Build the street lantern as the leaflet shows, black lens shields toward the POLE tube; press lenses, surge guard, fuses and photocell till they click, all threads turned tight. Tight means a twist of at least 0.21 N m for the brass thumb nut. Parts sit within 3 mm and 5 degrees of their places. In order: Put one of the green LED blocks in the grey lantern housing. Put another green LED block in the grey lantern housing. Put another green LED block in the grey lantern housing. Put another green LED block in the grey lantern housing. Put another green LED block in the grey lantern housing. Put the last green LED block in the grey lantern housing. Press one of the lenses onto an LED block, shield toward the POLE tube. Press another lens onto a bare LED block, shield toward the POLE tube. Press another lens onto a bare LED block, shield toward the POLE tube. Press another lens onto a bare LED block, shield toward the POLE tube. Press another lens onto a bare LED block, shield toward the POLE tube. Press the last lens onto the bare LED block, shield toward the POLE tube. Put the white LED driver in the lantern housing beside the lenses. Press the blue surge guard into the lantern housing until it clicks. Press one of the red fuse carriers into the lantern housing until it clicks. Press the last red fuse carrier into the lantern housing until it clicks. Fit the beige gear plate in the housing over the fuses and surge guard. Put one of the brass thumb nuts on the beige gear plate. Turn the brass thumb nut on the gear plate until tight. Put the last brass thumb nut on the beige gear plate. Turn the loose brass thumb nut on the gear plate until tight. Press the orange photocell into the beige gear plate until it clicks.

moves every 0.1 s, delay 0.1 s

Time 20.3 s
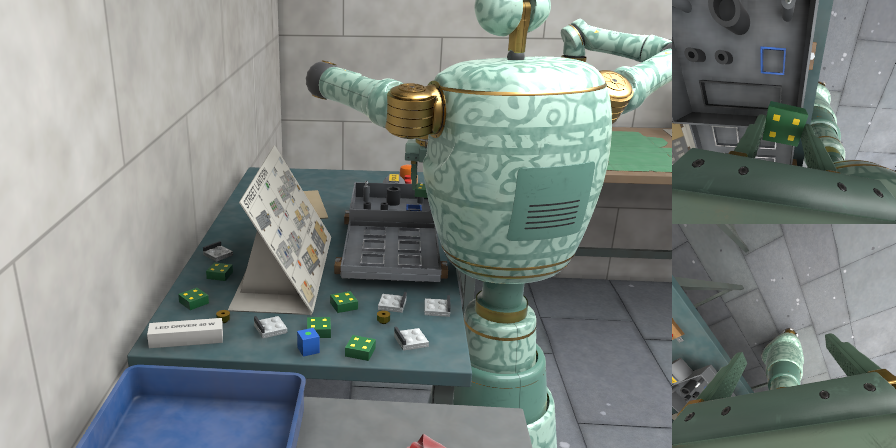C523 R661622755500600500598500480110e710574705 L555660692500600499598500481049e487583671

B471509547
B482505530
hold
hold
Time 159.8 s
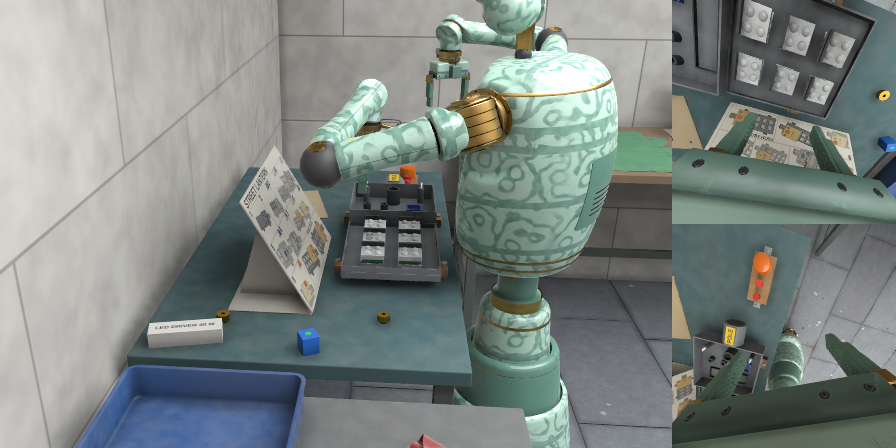C523 R583622781500600500591500543110e654574771 L510641652493600501499501400075e492606586

L456479467499498502500
L456480467499498503500
L457481466500498503500
L458483465500498503500
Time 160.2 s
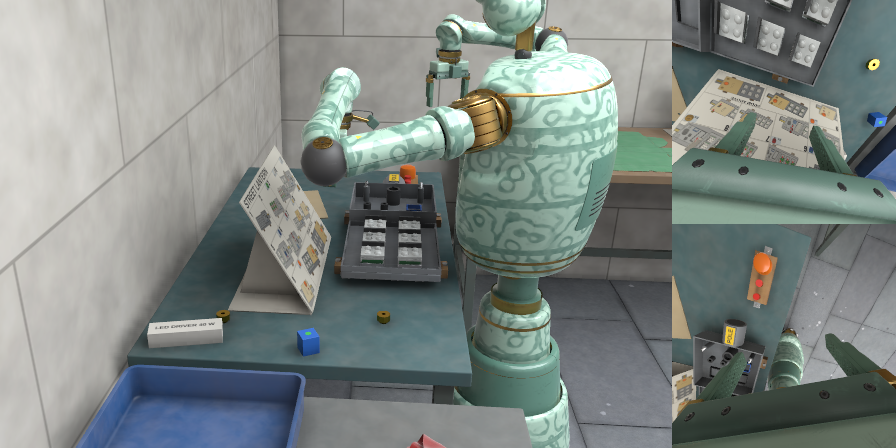C523 R583622781500600500590500543110e654574771 L492632638490600500501500400075e495599569

L458485464500498503500
L458486464499498503500e511497476
L457487463499498503500
L457490462499498503500
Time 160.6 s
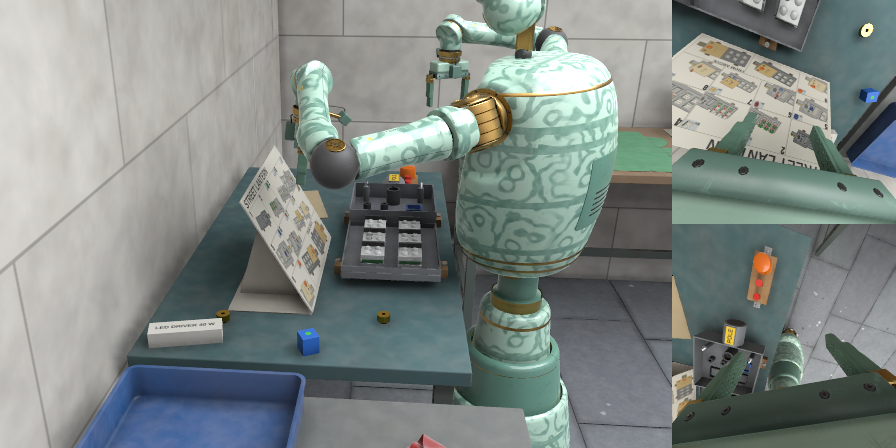C523 R583622781500600500590500543110e654574771 L474626623487599500504500400075e500597558

L458493461500497503500
L459495461500497503500
L459497459500498503500
L460501460499498503500
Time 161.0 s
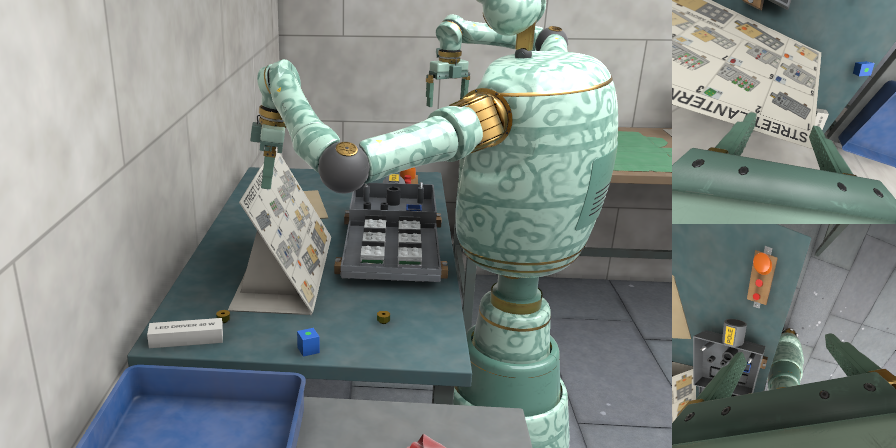C523 R583622781500600500590500543110e654574771 L457624606484599499507501400075e504597552

L459504459499498503500
L461509460499498503500
L463514460500498503500e503510498
L465521461500498503500
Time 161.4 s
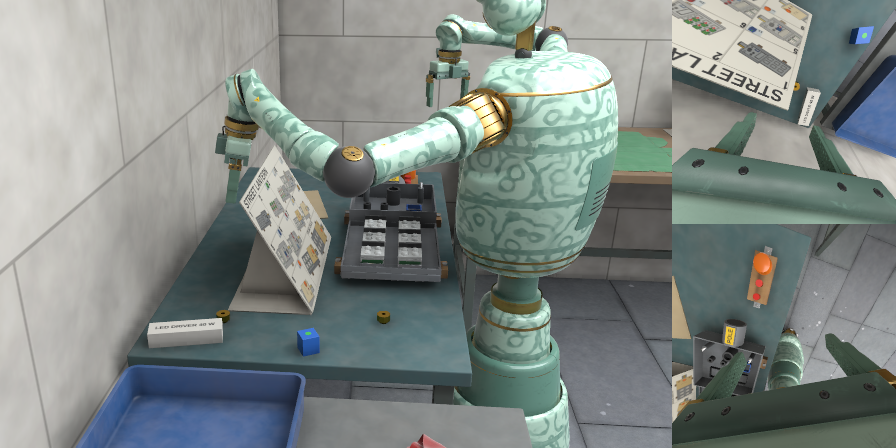C523 R583622781500600500590500543110e654574771 L441627589481598499510500400075e506599550

L466527462499498503500
L469533465499498503500e501517504
L472539469499498503500
L477545474500498503500
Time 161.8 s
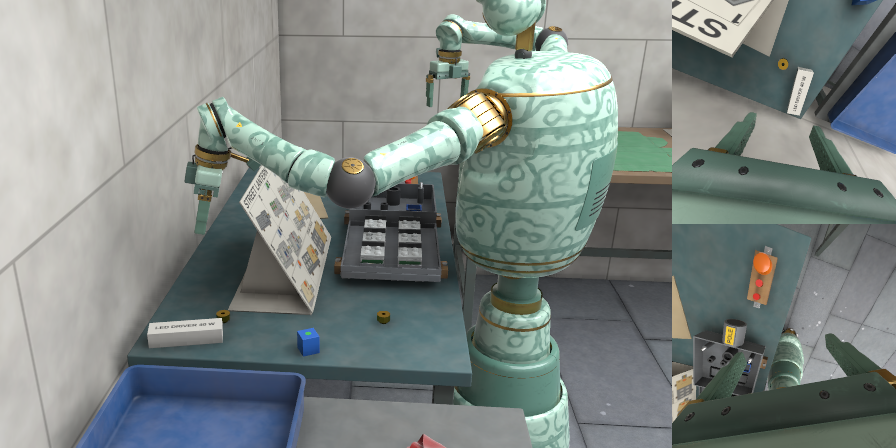C523 R583622781500600500590500543110e654574771 L428640574478598498513500401075e506605551

L481550478500498503500
L486553483
L489555488499499502500
L492555493
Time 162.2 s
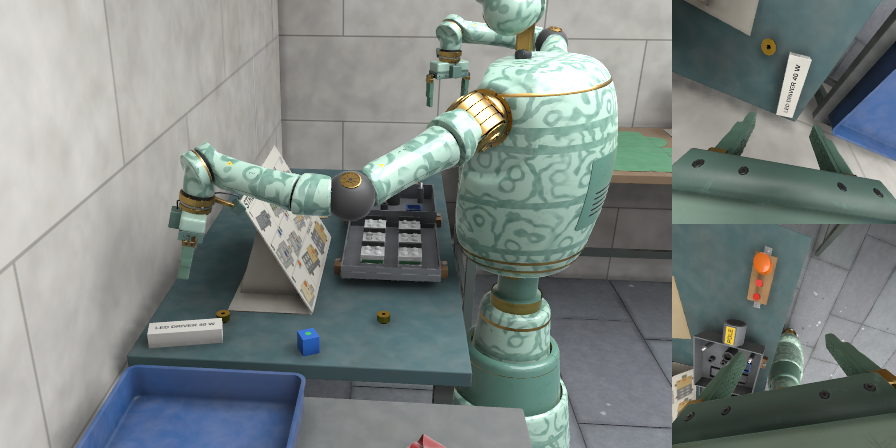C523 R583622781500600500590500543110e654574771 L422661566476597497514501401075e506613555

L496552496
L498542498
L499530500500499501500
L500516502
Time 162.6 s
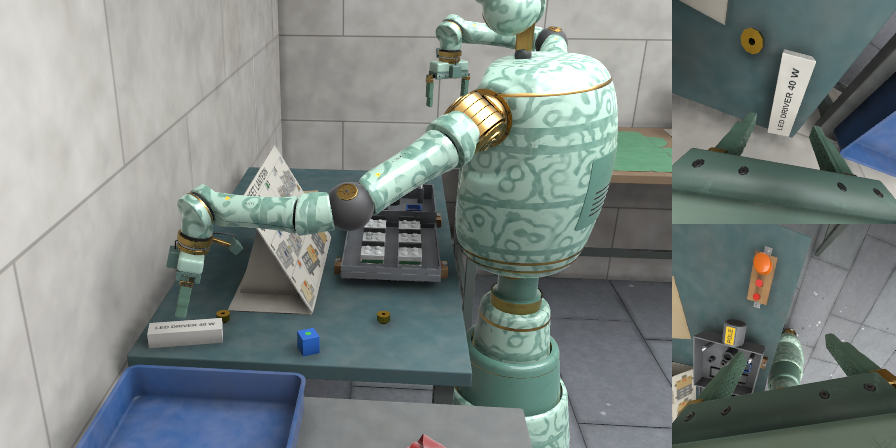C523 R582622781500600500590500543110e654574771 L420678564475597497515500401075e506619559

hold
hold
hold
hold
L501508499
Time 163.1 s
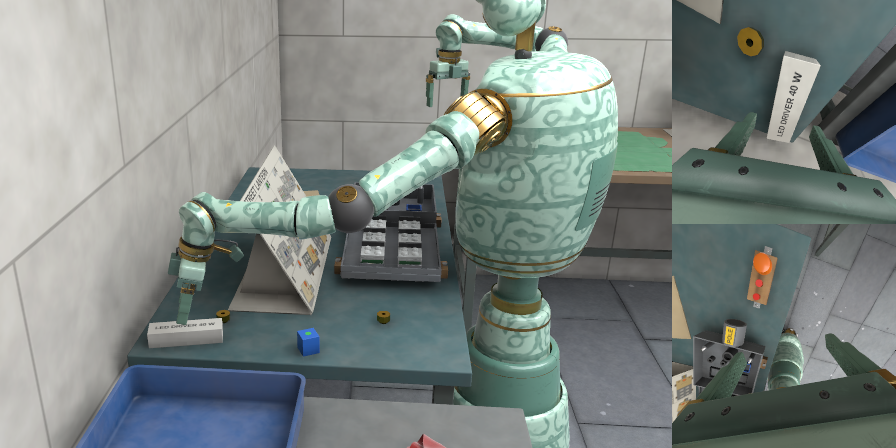C523 R583622781500600500590500543110e654574771 L421680565475597496515500401075e506619559

L503516499
L503520499
L501518499
L501514500
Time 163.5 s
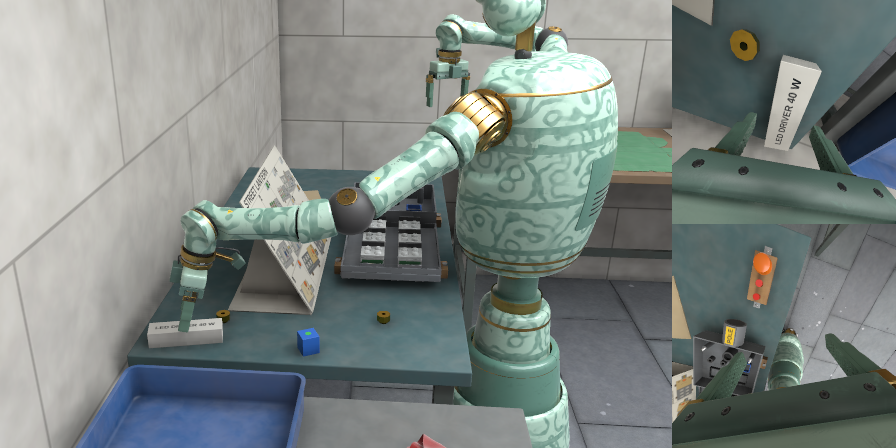C523 R583622781500600500590500543110e654574771 L421686564475597496515500401075e507622561

L500509500
L501505500
hold
hold
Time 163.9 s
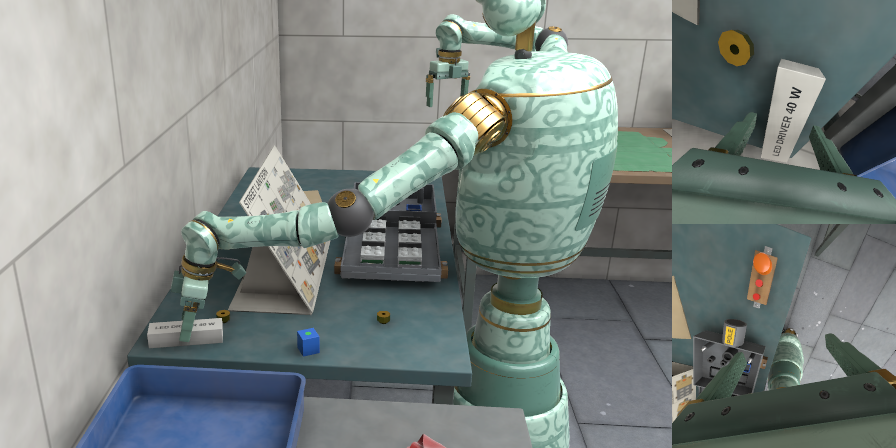C523 R583622781500600500590500543110e654574771 L421689564475597496515500401075e507623562

L500499499500500501460
L500500499500500501460
L500500500500500500460
L500500500500500500490
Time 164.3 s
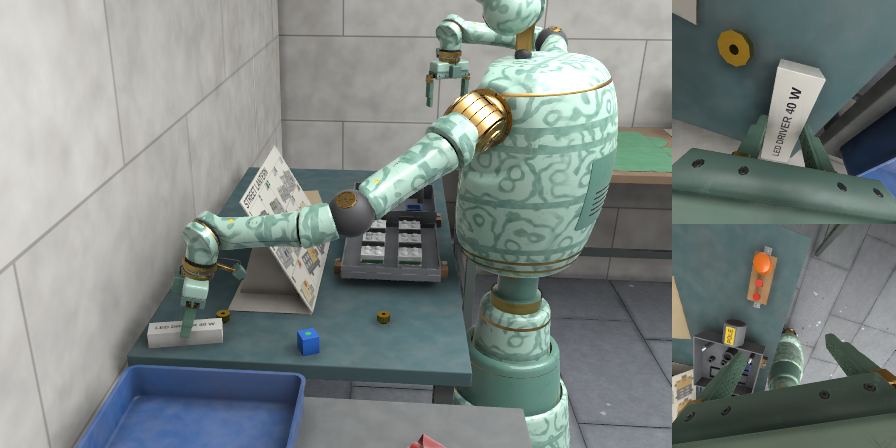C523 R583622781500600500591500543110e654574771 L421689564474596496516500401044e507623562

L500500500500500500490
L501500500500500500490
hold
hold
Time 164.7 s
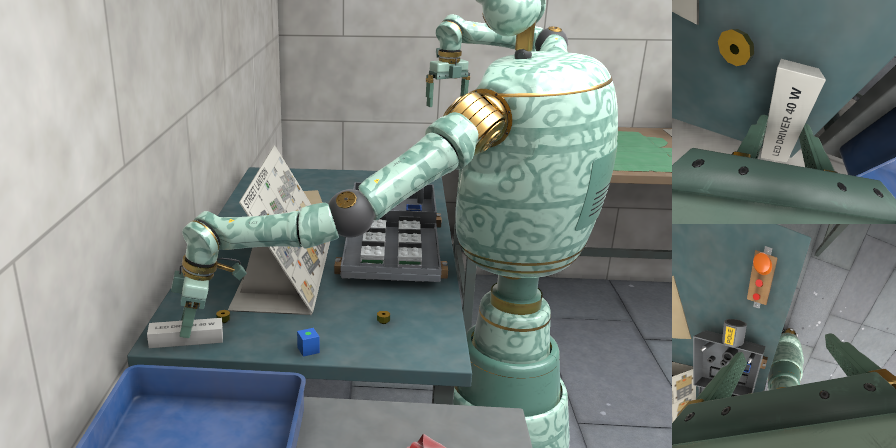C523 R583622781500600500590500543110e654574771 L421689564474596496516500401044e507623562

hold
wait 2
L500484500
L500467500
L500451500500499500500
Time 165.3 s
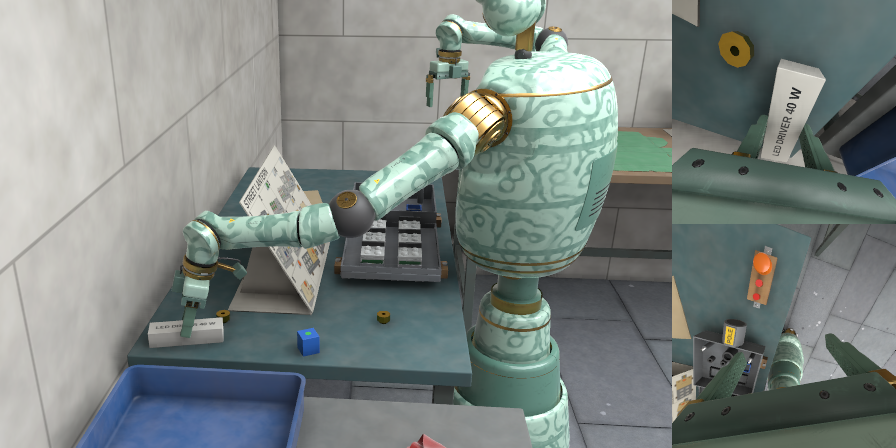C523 R582622781500600500590500543110e654574771 L421686564474596496516500401044e507621559

L502444500500498499500
L502439501500497500500
L503438503500496500500
L505440505500494499500
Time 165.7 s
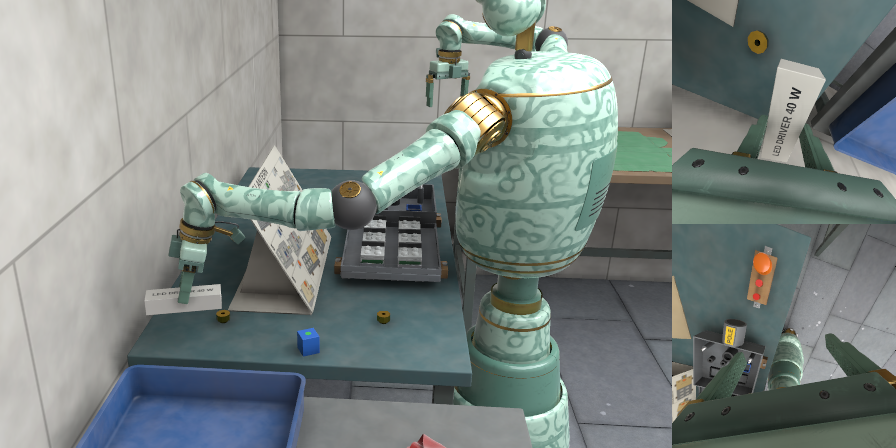C523 R582622781500600500591500543110e654574771 L422664565475597495519500402044e507613554

L507441507501493499500
L509442509501491499500
L512443512500490499500
L515445516500488499500
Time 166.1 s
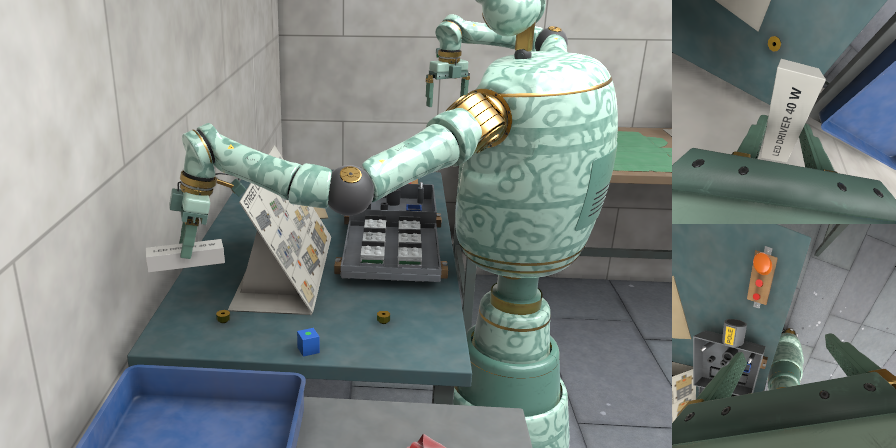C523 R582622781500600500591500543110e654574771 L425640568477597493530500404044e505605553

L519447519501486499500
L523451524501484498500
L526456528501482498500
L528464531501481498500e497469500
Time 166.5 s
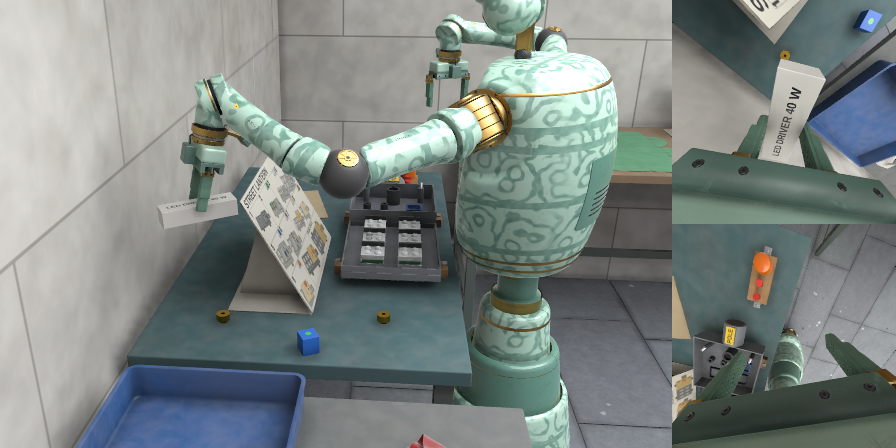C523 R582622781500600500590500543110e654574771 L433620577481598489548500412044e502596554

L531470532501480498500e500465497
L532478532501480499500e501468497
Re501501500 L533483533501480499500e500472501
Re500501500 L533490534501480499500e500475504
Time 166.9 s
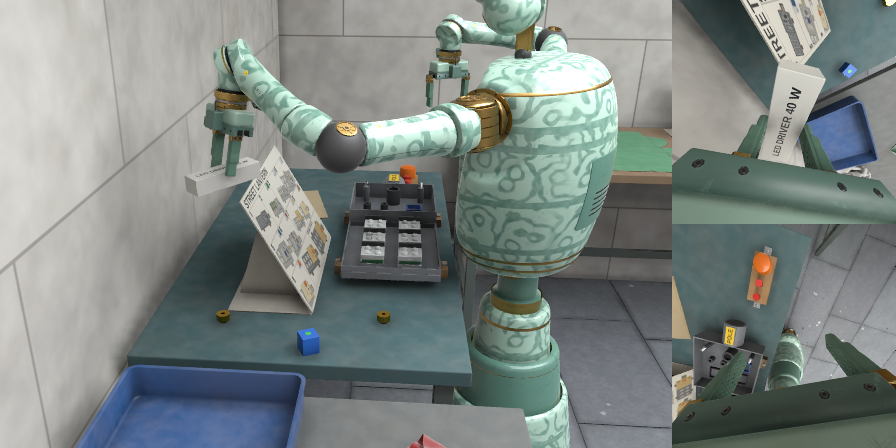C523 R583622781500600500591500543110e654574771 L445609590485598486571500429044e502584554

L533493535501480499500e500474507
L533498534500480500500e499475508
L534500535500479500500e499474510
L534503536500479500500e497477514
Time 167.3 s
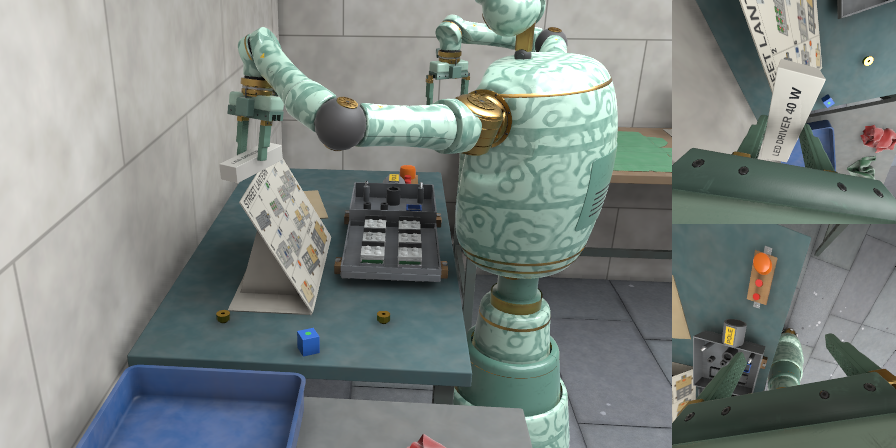C523 R582622781500600500590500543110e654574771 L458608605490598482588500452044e502573557

L534506535500480499500e496480517
L534508536501480499500e495485518
L534510536501480500500
L534512536500480500500
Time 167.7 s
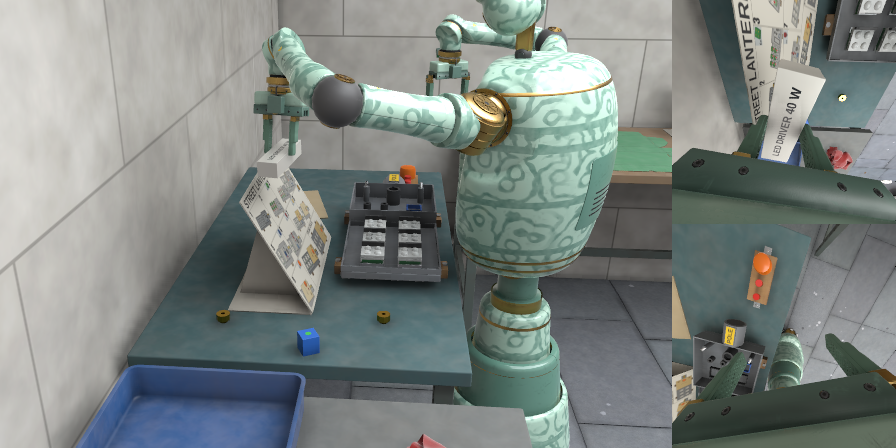C523 R582622781500600500590500543110e654574771 L472611620496598481598500479044e500567565

L534514536500480500500
L533515536500480500500
L534517536501480500500
L534519536501480500500
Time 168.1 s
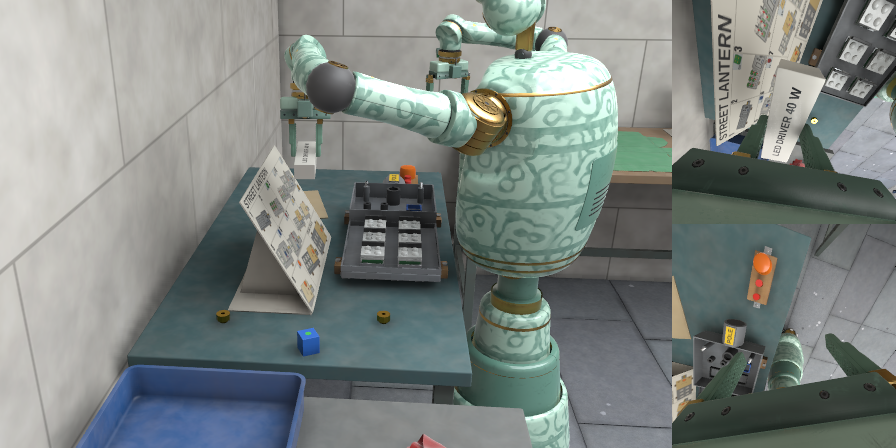C523 R582622781500600500590500543110e654574771 L485618635501598480600500507044e497563576

L534521536500480500500
L534521536500479500500e493504536
L534522537501479500500e494506535
L533523536501480500500
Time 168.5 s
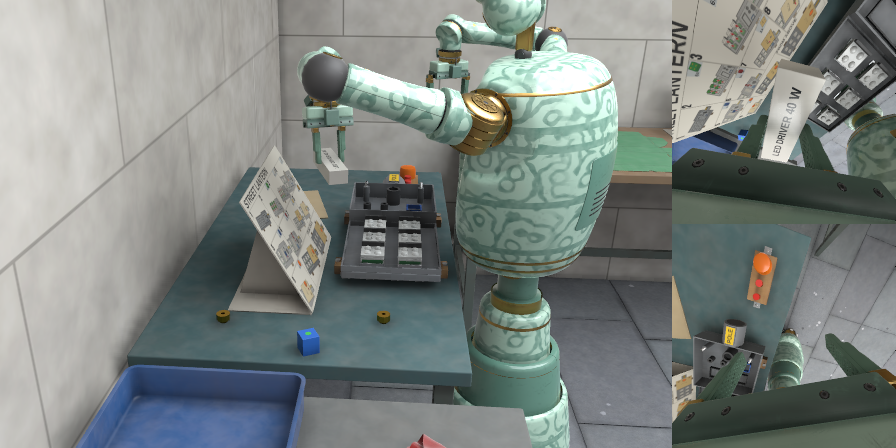C523 R583622781500600500590500543110e654574771 L498626650507598481593501536044e494564590

L533524536501480500500
L533525535500480500500
L533526535500480499500
L531525534500480499500
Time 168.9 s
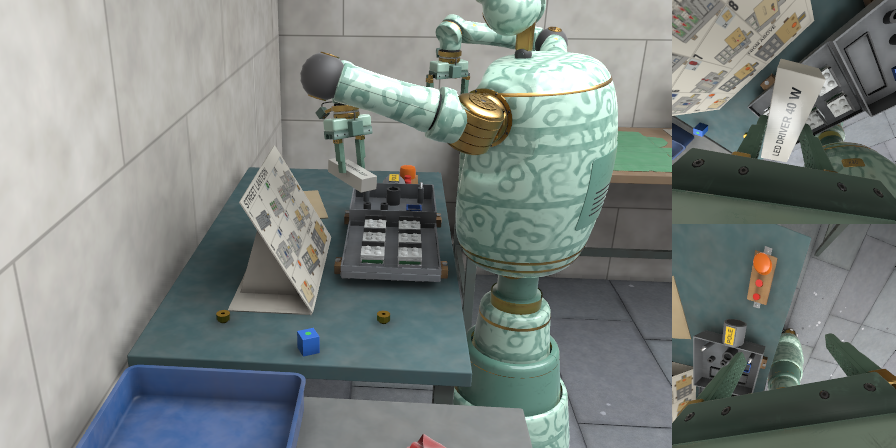C523 R583622781500600500591500543110e654574771 L512637665511598483580501560044e494566607

L531526534499480499500
L530526532499480498500
L529526531499480498500
L527524530500480498500
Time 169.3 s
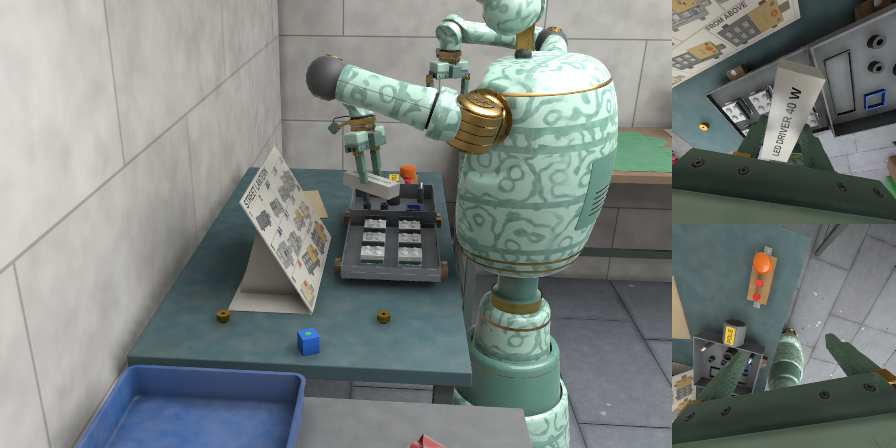C523 R583622781500600500590500543110e654574771 L524648679518597486560501580044e496571623

L525522527500481498500
L519517520500483498500
L513511513500486499500
L506504506500492499500
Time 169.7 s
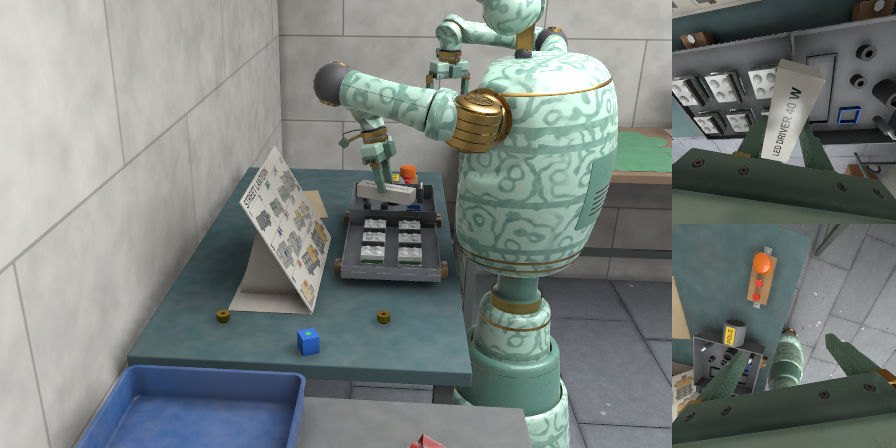C523 R583622781500600500590500543110e654574771 L533657689524597490538500593044e499576631

hold
L500499500500500500500
hold
hold
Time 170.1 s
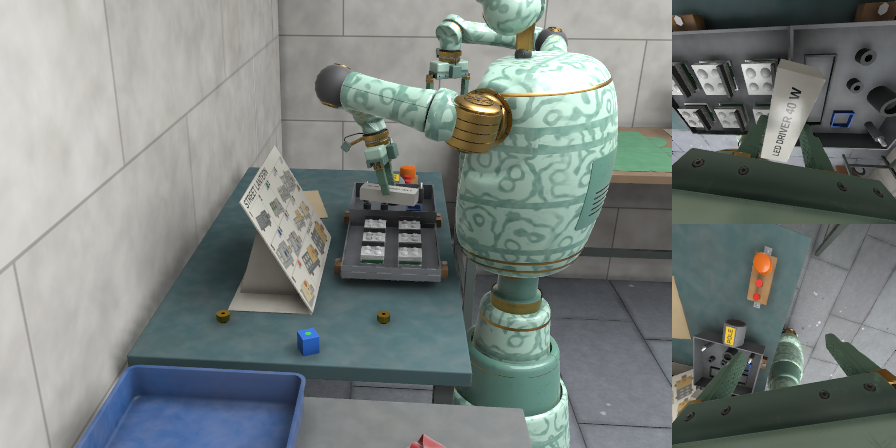C523 R582622781500600500590500543110e654574771 L533658690525597491534500594044e499576632

B501494506
B502484516
B503472528
B504462537
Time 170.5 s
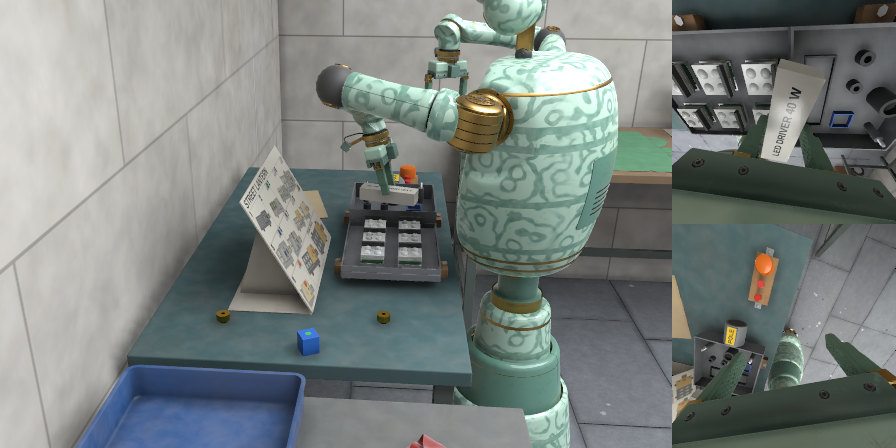C523 R580622783500600500589500545110e651574778 L534658690525597492531500595044e502576632

B505456543
B505453547
B505453547
B505455544
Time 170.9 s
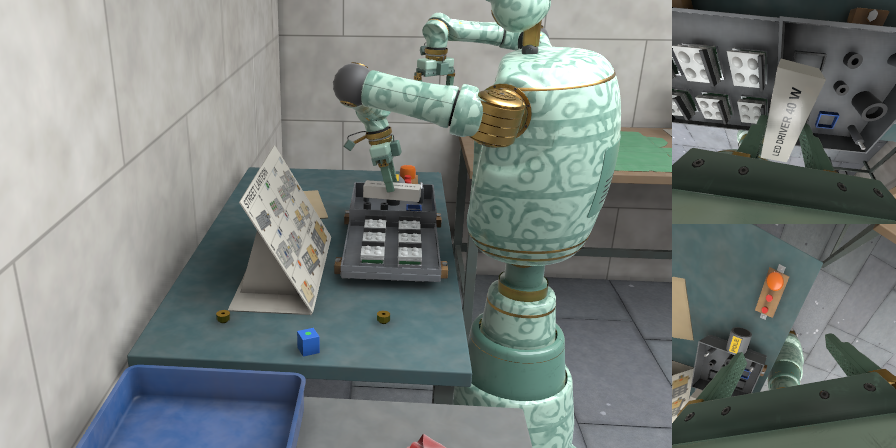C523 R571622795500600500583500556110e641574799 L536658697526597495519500598044e513576635

B505461538
B503471529
B502482518
hold
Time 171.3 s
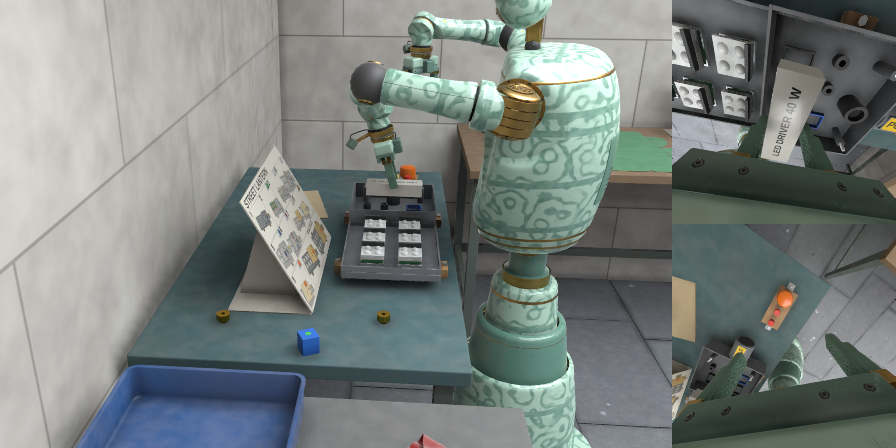C523 R562623804500600500577500564110e633574812 L538658703526597497509501600044e520576638

hold
hold
hold
hold
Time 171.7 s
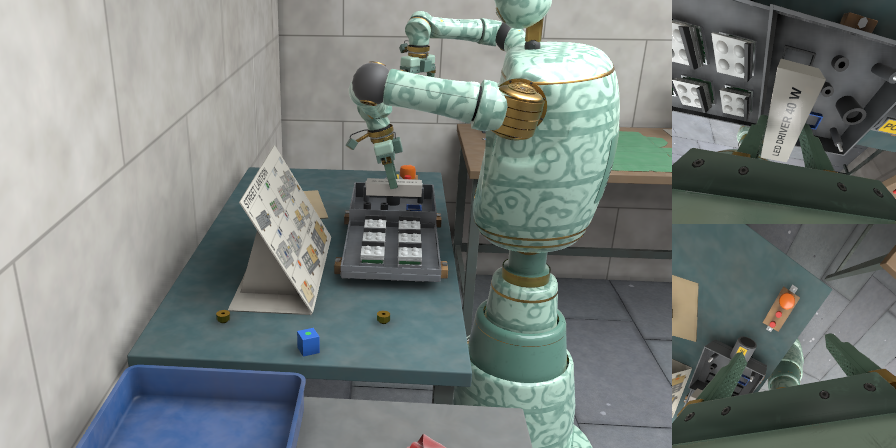C523 R561622803500600500576500565110e633574812 L538658703526597498508500600044e520576638

L501511501
L501524500
L501530500
L501528501
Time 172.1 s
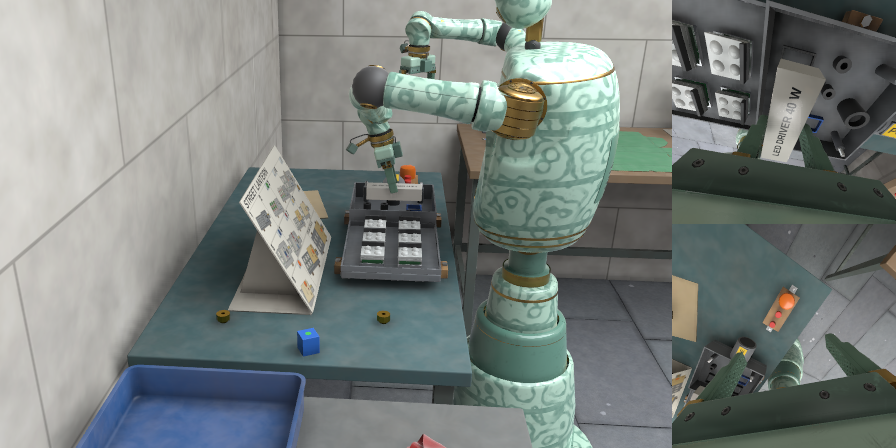C523 R562622804500600500576500564110e633574812 L538665703526597498508500600044e519582639

L500522501
L500514500
L500506499
hold
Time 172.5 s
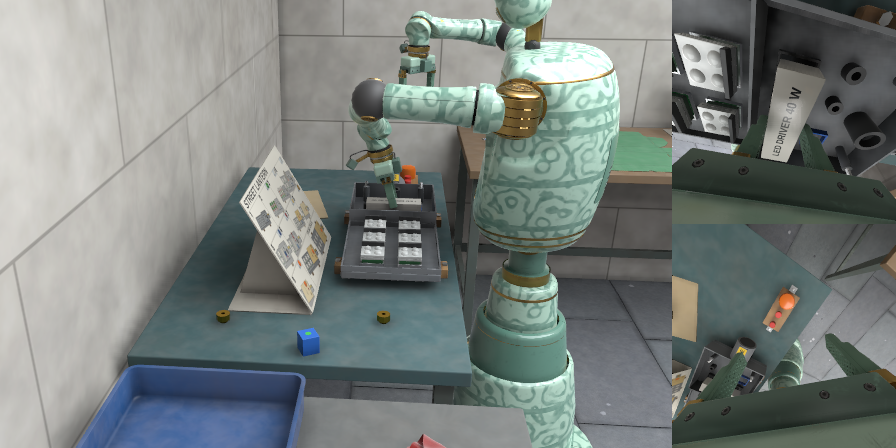C523 R561622804500600500576500564110e633574812 L538673703526597498508500600044e519587641

hold
hold
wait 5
L500500500498500500500
L500501501496500500500
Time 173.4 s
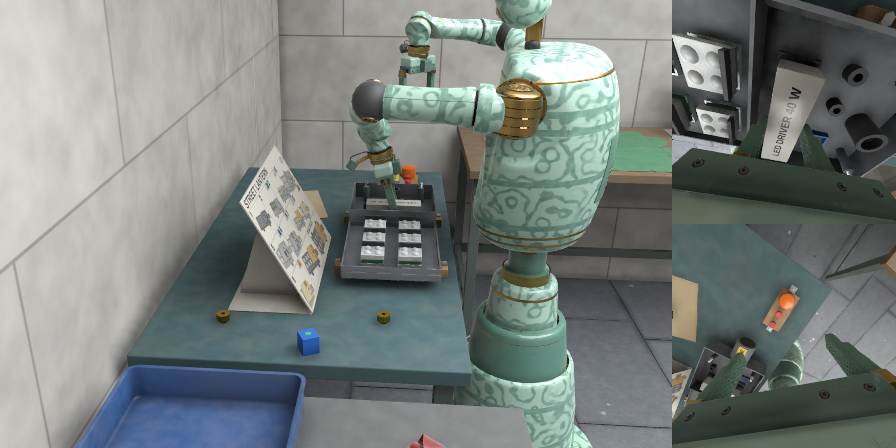C523 R561622804500600500576500564110e633574812 L538674703526597497508501600044e519587641

L500503501
L500504501
L500504500
L499502501
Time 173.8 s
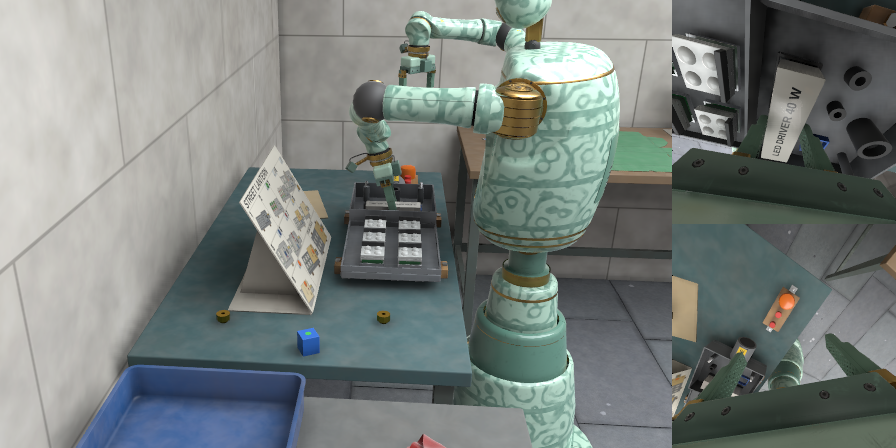C523 R561622804500600500576500564110e633574812 L537675704526596494508504600044e520588643

L500503500502500500500
L501504499505500501500
L501504499
L501503500
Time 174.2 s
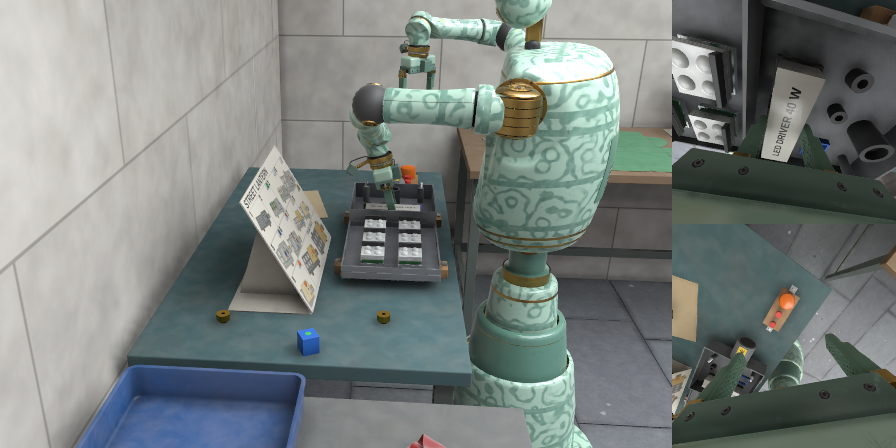C523 R561622804500600500576500564110e633574812 L537677703525597498508500600044e519589641

L500502500
hold
hold
L501501500501500501510
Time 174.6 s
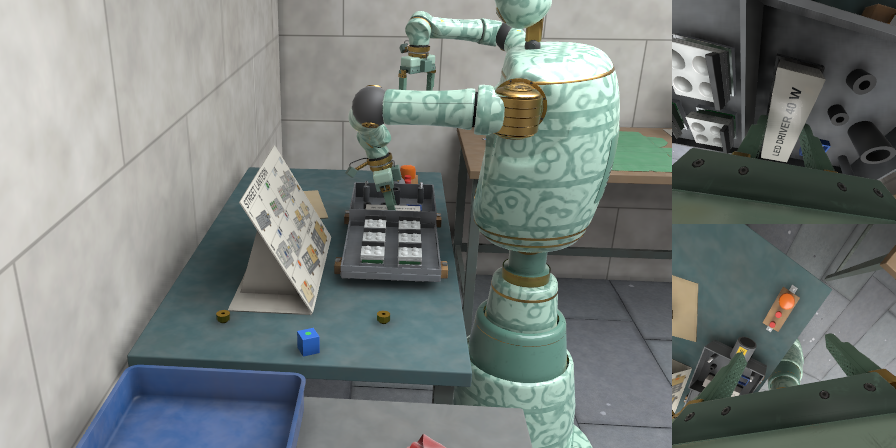C523 R562622804500600500576500564110e633574812 L537678703526597498508500600044e520590641

hold
hold
hold
L499497500
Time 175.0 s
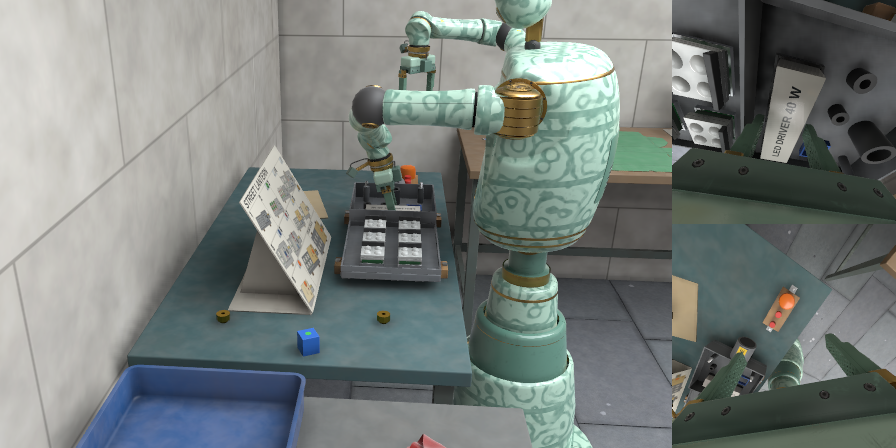C523 R562622804500600500576500564110e633574812 L538678704525597499508499600054e519590641

L500486500
L499473497500501500512
L495468485500504501500
L490471471500508502500
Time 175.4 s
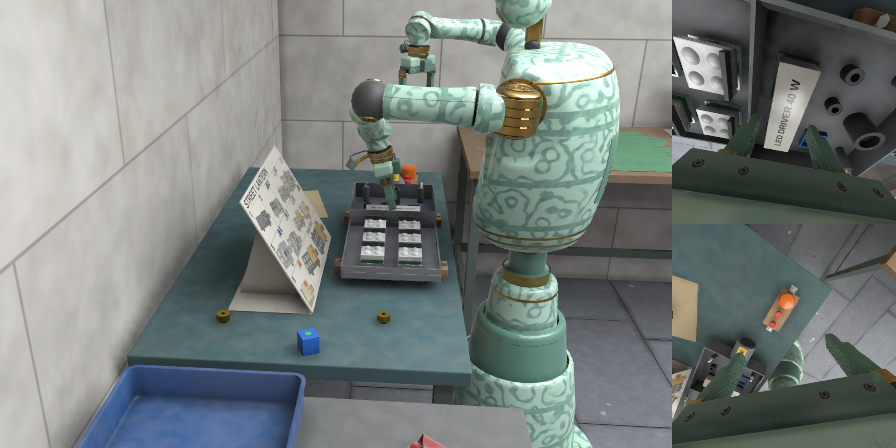C523 R562622804500600500576500564110e633574812 L537669701524597498510499599066e519584638

L485482457500511502500
L481492448500513502500
L480499443500513503500
L480501443500512503500
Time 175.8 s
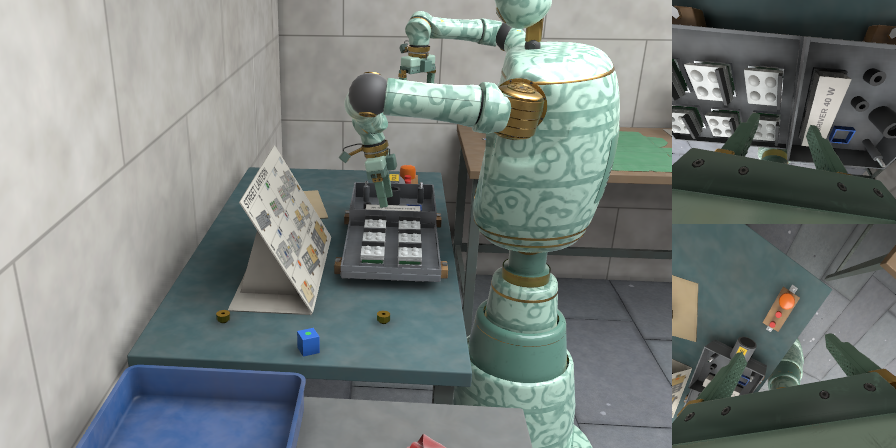C523 R561622804500600500576500564110e633574812 L530665682520598495527499596066e517579619

L480503444500511502500
L480504444500511502500
L480505443500511502500
L480505444501511502500
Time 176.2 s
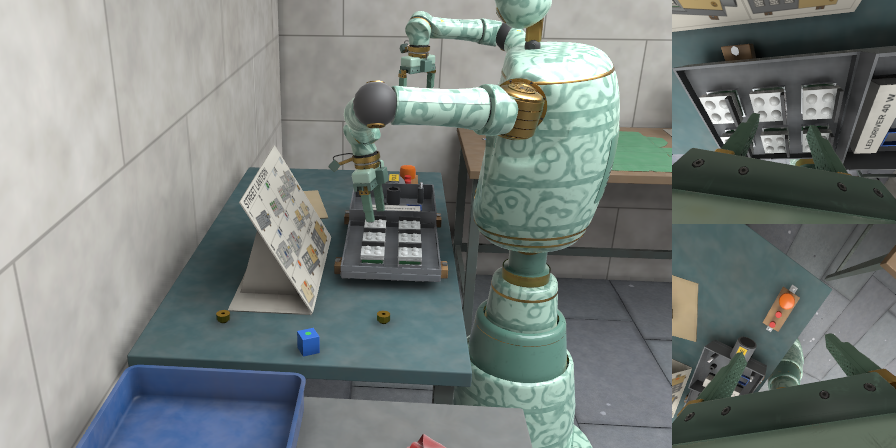C523 R561622804500600500576500564110e633574812 L521666658516599494542499591066e521580597

L480505444501511502500
L481506444500511503500
L480506445500511503500
L480507445501511502500
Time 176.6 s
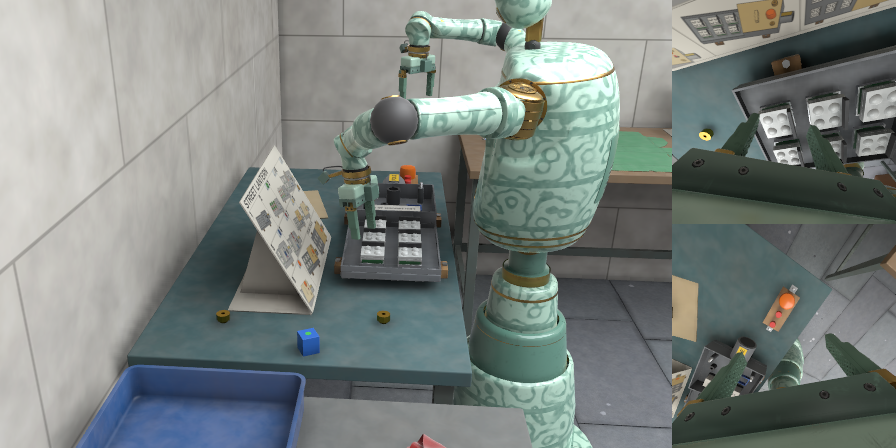C523 R562622804500600500576500564110e633574812 L513668636511599493555500583066e530583578

L479507444501511502500
L480507445501511502500
L480506445501511502500
L480507445501510502500e524503477
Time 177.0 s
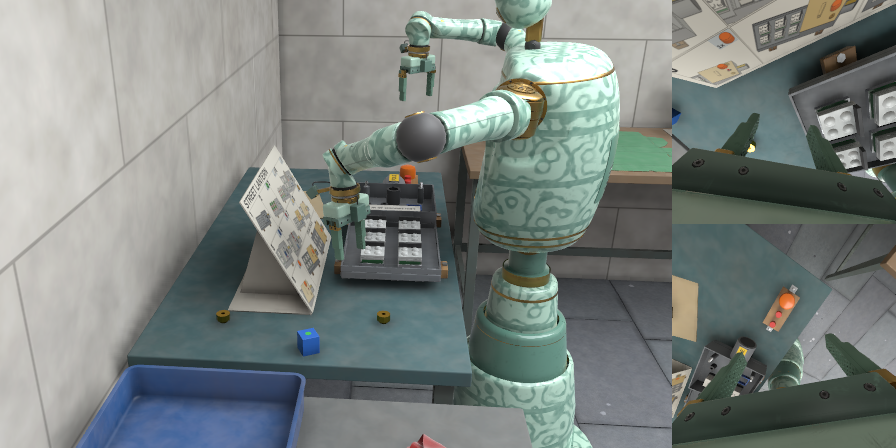C523 R562622804500600500576500564110e633574812 L505671612508599494568499573066e542587564

L480507445501510502500
L479507445501511502500
L480507446502511502500
L480507447502511503500
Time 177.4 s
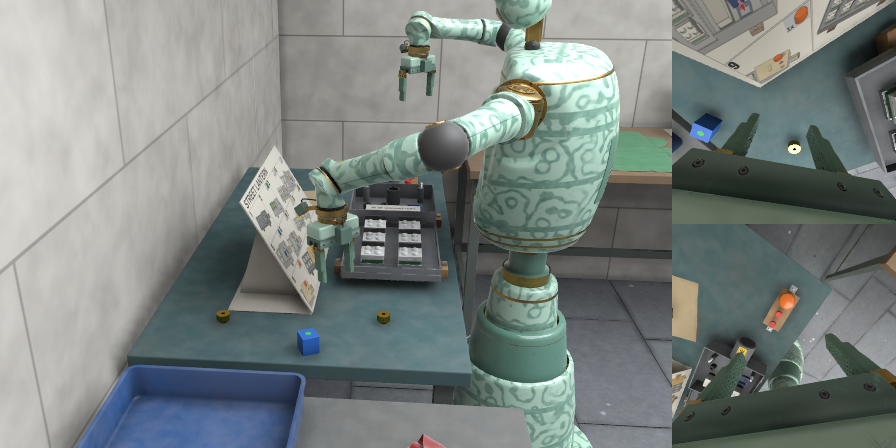C523 R562622804500600500576500564110e633574812 L497674589505600496578499562066e550589557

L480507446502512502500
L480508446502512502500
L481508449502512502500
L482507452502512502500
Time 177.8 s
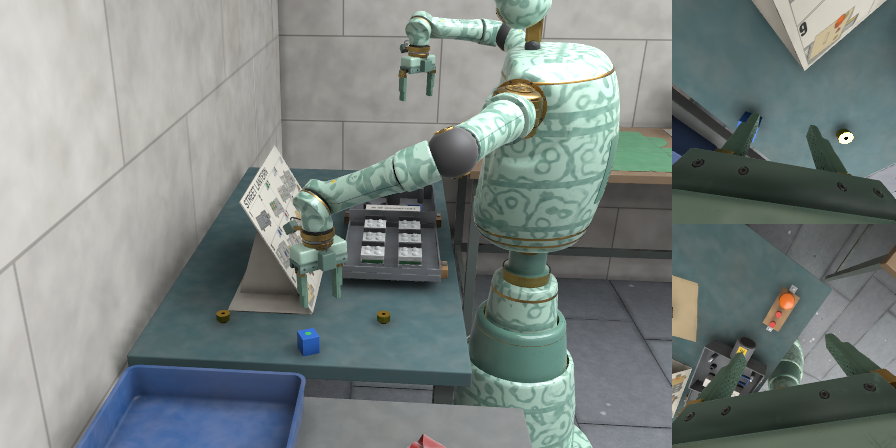C523 R561622804500600500576500564110e633574812 L489678567502600498588499548066e552591556

L485505464501510502500
L490503476501508502500
L495502489
hold
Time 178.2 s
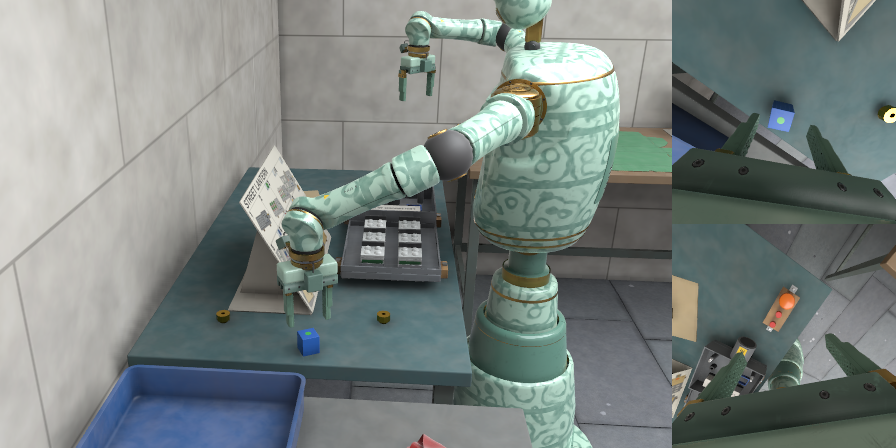C523 R561622804500600500576500564110e633574812 L485679555500600500593500538066e550592557

hold
hold
hold
L501508499
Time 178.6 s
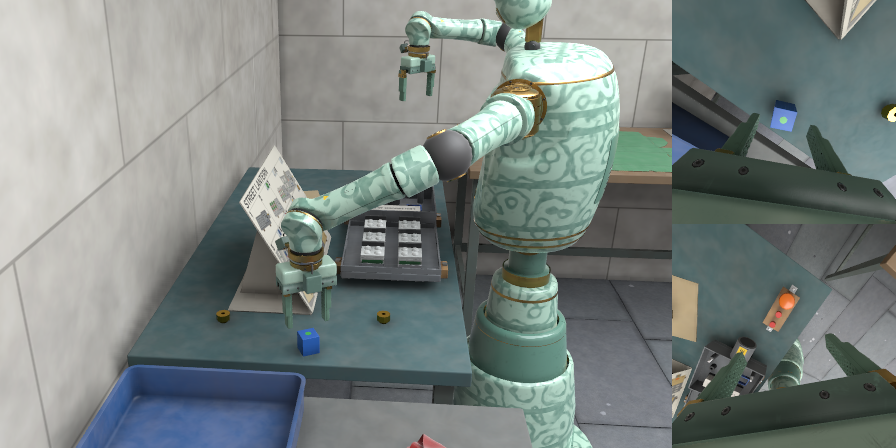C523 R561622804500600500576500564110e633574812 L485679556500600500592500538066e550592557

L502516498500501500500e493502505
L502519498
L501517498
L501514499
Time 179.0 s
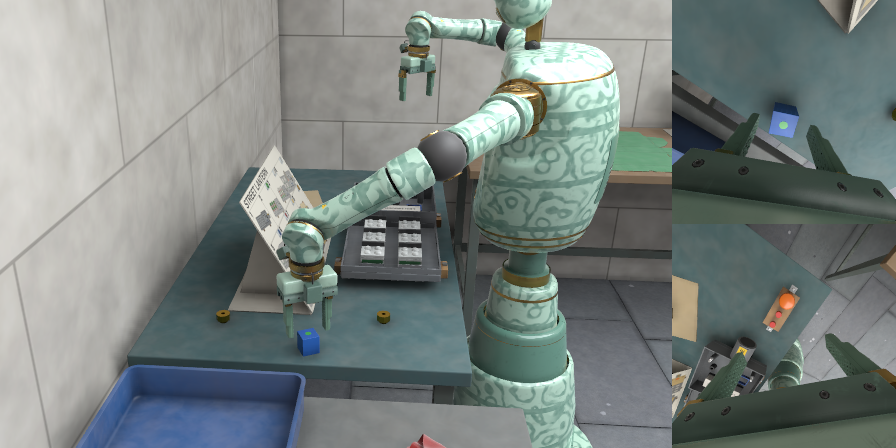C523 R561622804500600500576500564110e633574812 L486686555500600500593500537066e548594560

L501510499
hold
L500501500
hold
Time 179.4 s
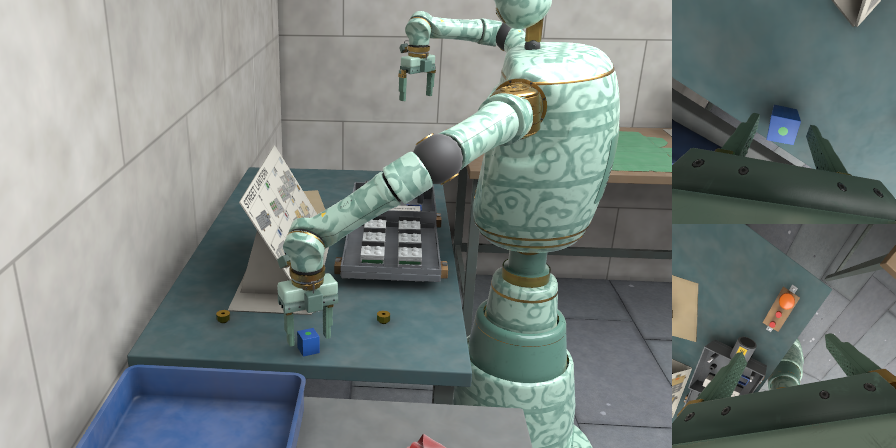C523 R562622804500600500576500564110e633574812 L486689555500600500593500537066e547595560

L500499500500500500460
L501499500500500500460
L501500500500500500460
L500500500500500500465
hold
